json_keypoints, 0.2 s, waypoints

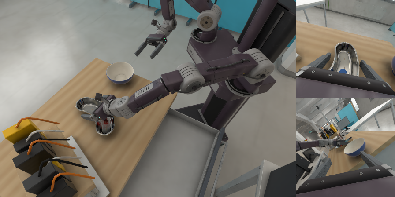R 412 -174 946, 76 61 -24, 50 -78 -38, 110. L 730 46 867, 55 -57 -61, -72 -70 0, 110. Camera 626 568 1584, -19 -57 -80, -96 28 3
{"right": {"points": [321.5, -246.9, 975.0, 379.7, -123.6, 970.8, 445.0, -224.6, 921.5]}, "left": {"points": [663.9, 114.1, 939.9, 683.7, 0.8, 866.5, 777.0, 91.3, 866.9]}}

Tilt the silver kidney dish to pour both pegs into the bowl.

{"right": {"points": [321.4, -246.9, 974.6, 379.7, -123.5, 970.5, 445.0, -224.6, 921.4]}, "left": {"points": [664.7, 113.7, 938.9, 685.1, 0.3, 865.8, 778.1, 91.1, 866.4]}}
